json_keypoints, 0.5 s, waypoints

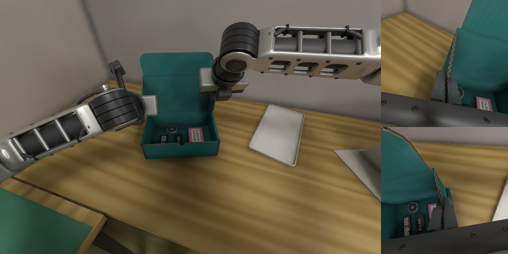R 521 -106 993, 59 0 -81, 1 -100 0, 2. L 520 108 975, 85 0 -52, 1 -100 0, 2. Base. Head -4 43. Camera 122 -6 1242, 73 -5 -68, -7 -100 0
{"right": {"points": [449.9, -106.2, 1090.0, 520.6, -94.9, 993.1, 520.7, -116.9, 993.2]}, "left": {"points": [417.6, 107.7, 1038.4, 519.8, 97.3, 975.5, 519.7, 119.3, 975.5]}, "base": [0.0, 0.0, 0.000], "head": [-0.068, 0.749]}

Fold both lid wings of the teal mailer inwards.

{"right": {"points": [397.9, -100.8, 1037.0, 495.1, -93.3, 966.3, 494.4, -113.2, 966.0]}, "left": {"points": [383.6, 102.1, 979.0, 500.1, 96.5, 949.2, 499.3, 116.6, 948.9]}}
